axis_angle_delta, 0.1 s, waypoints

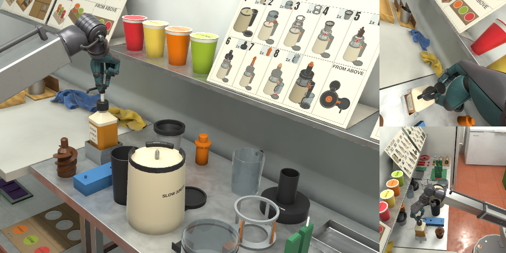R 808 -103 256, 0 0 -100, 90 43 0, 26, tips 14 27 122, 25 68 123, 5 67 122, -9 29 64, -18 31 57. Base. Camera -112 -1040 711, 77 49 -41, 56 -83 6

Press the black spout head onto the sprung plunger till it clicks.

position: 0.0 0.0 2.2; gripper: 3.5; thumb: 0.0 -0.6 -0.1; index: -0.1 0.7 0.0; middle: 0.0 0.7 0.0; ring: 0.1 0.0 0.1; little: 0.1 0.0 0.0
base: 0.0 0.0 0.0
